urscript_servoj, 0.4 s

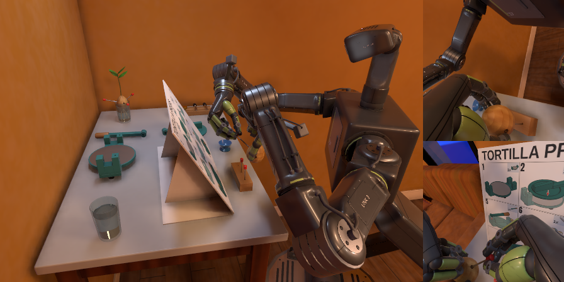R joints 84 5 -52 80 -78 78 -127, 392 162 184, -70 45 -56, 65 72 -24, 1, tips 15 39 124, 24 55 126, 6 54 125, -10 43 57, -22 41 53. L joints 91 68 -53 120 132 -84 -51, 324 194 154, 26 -13 -96, 31 95 -4, 41, tips 17 -16 124, 24 -72 125, 6 -72 125, -10 -43 56, -22 -42 51. Torso joints 267. Base. Camera 272 882 547, 22 -85 -47, -97 -26 0
servoj([1.4616, 0.0818, -0.9099, 1.4049, -1.3651, 1.3539, -2.2199]) # right
rq_move(253) # right
set_thumb([0.015, 0.039, 0.124]) # right
set_index([0.024, 0.055, 0.126]) # right
set_middle([0.006, 0.054, 0.125]) # right
set_ring([-0.010, 0.043, 0.057]) # right
set_little([-0.022, 0.041, 0.053]) # right
servoj([1.5945, 1.1943, -0.9287, 2.0873, 2.2964, -1.4720, -0.8923]) # left
rq_move(146) # left
set_thumb([0.017, -0.016, 0.124]) # left
set_index([0.024, -0.072, 0.125]) # left
set_middle([0.006, -0.072, 0.125]) # left
set_ring([-0.010, -0.043, 0.056]) # left
set_little([-0.022, -0.042, 0.051]) # left
set_torso([0.267])
set_base([0.000, 0.000, 0.0000])

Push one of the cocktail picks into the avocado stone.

servoj([1.4609, 0.0809, -0.9114, 1.4078, -1.3659, 1.3530, -2.2182]) # right
rq_move(228) # right
set_thumb([0.015, 0.033, 0.124]) # right
set_index([0.024, 0.061, 0.126]) # right
set_middle([0.006, 0.060, 0.125]) # right
set_ring([-0.010, 0.041, 0.058]) # right
set_little([-0.022, 0.041, 0.054]) # right
servoj([1.5959, 1.1920, -0.9281, 2.0850, 2.2960, -1.4723, -0.8923]) # left
rq_move(185) # left
set_thumb([0.014, -0.030, 0.122]) # left
set_index([0.023, -0.066, 0.124]) # left
set_middle([0.007, -0.066, 0.124]) # left
